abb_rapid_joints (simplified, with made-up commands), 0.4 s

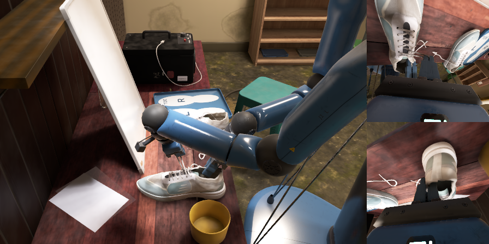R joints -44 -7 97 -15 -70 41, 396 14 58, 42 6 -91, -11 99 2, 8. L joints -12 17 80 29 -101 -142, 488 21 127, -18 -45 -88, 40 -85 35, 1. Torso joints 497. Base. Camera 293 772 825, 19 -78 -60, -97 -25 1
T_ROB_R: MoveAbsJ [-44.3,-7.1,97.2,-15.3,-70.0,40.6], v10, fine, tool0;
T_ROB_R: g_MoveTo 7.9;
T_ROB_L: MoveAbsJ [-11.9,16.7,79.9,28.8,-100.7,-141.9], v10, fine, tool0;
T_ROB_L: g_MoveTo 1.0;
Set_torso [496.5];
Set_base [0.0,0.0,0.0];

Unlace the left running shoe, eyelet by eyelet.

T_ROB_R: MoveAbsJ [-44.1,-7.1,96.6,-15.1,-69.7,40.1], v10, fine, tool0;
T_ROB_R: g_MoveTo 0.0;
T_ROB_L: MoveAbsJ [-13.7,16.6,75.7,27.2,-93.4,-144.1], v80, fine, tool0;
T_ROB_L: g_MoveTo 0.2;
Set_base [0.1,0.0,0.0];
